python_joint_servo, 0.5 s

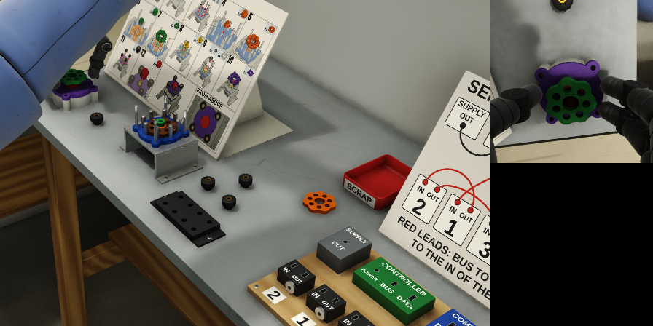R joints 115 -4 -107 99 -68 21 33, 616 254 67, 0 1 -100, -95 32 0, 62, tips 0 -43 176, 15 40 178, -15 42 178. Torso joints 547. Camera -159 -977 832, 60 57 -56, 71 -70 5
arm.servo_j([2.002, -0.067, -1.860, 1.735, -1.180, 0.368, 0.568])
arm.gripper.move(0.062)
arm.move_thumb(0.000, -0.043, 0.176)
arm.move_index(0.015, 0.040, 0.178)
arm.move_middle(-0.015, 0.042, 0.178)
torso.move(0.547)

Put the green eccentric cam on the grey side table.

arm.servo_j([2.021, -0.063, -1.851, 1.733, -1.186, 0.389, 0.530])
arm.gripper.move(0.045)
arm.move_thumb(0.000, -0.033, 0.176)
arm.move_index(0.015, 0.031, 0.178)
arm.move_middle(-0.015, 0.032, 0.178)
